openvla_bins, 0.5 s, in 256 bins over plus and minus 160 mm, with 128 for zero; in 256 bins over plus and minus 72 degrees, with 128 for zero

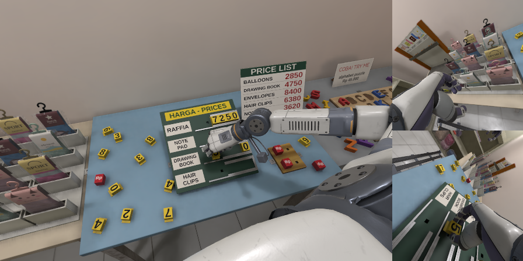R 73 79 731, -9 36 93, -96 20 -17, 24, tips 15 28 124, 23 66 125, 6 67 125, -10 43 56, -22 41 51. L -549 216 383, -1 65 76, 71 54 -46, 37, tips 15 -20 124, 24 -73 125, 6 -73 125, -10 -41 66, -21 -39 59. Base. Head -31 49. Camera 696, 0 -65 -76

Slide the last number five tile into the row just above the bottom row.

132 131 139 128 128 128 23 128 128 128 128 128 128 128 128 128 128 128 128 128 128 128 128 128 128 128 128 128 100 128 128 128 128 128 128 128 128 128 128 128 128 128 128 128 128 128 128 128 128
